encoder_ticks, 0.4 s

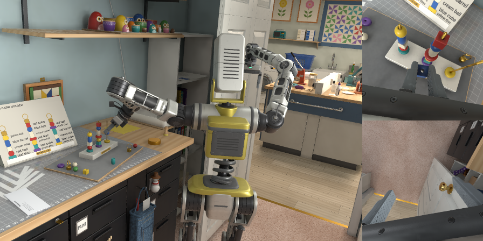R joints 144 20 -127 64 -41 102 -148, 471 -173 394, 0 0 -100, 0 100 0, 110. L joints 38 124 -59 130 58 -74 -66, 230 585 141, 5 66 -75, 100 -9 -1, 19. Torso joints 423. Base. Camera -1425 215 719, 96 -1 -29, 1 -100 7
3684,2277,601,2776,1584,3210,367,110,2481,3454,1372,3532,2705,1209,1294,19,423,0,0,2048

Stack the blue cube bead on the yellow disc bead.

3684,2278,601,2777,1584,3209,367,110,2458,3368,1557,3418,2766,1199,1067,0,423,0,0,2048
